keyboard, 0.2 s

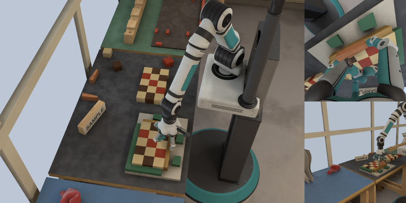R 67 1359 944, -1 100 1, -100 -1 5, 39, tips 0 28 100, 51 -15 148, 16 22 109, -16 22 109, -50 -15 148. Base. Camera 1467, -1 76 66, 100 1 0

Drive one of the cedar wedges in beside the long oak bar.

> d7 f10 s13 e5 x1
